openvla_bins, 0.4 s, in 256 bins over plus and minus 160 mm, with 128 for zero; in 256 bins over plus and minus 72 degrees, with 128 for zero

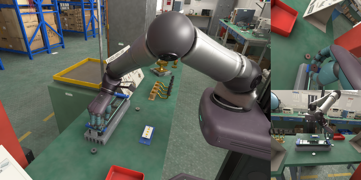R -138 146 671, -5 86 50, -53 40 -74, 17, tips 16 30 124, 23 62 125, 6 62 124, -10 40 63, -21 39 57. Base. Camera 1376, 4 -87 -49

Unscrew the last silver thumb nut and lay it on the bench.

128 128 128 131 58 88 5 128 128 128 128 128 128 128 128 128 128 128 126 128 128 127 128 128 128
